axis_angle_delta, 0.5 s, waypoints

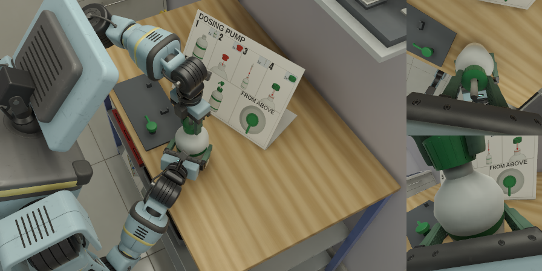R 523 -45 92, 74 64 -21, 65 -76 0, 99. L 517 -48 197, 0 0 -100, 28 -96 0, 46. Camera 185 -723 1210, 28 50 -82, 88 -48 0

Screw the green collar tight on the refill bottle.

right position: 0.0 0.0 0.0; rotation: 0.86 0.50 -0.11 0.2; gripper: 9.6
left position: -0.1 0.1 -0.1; rotation: 0.01 0.00 -1.00 50.0; gripper: 3.6
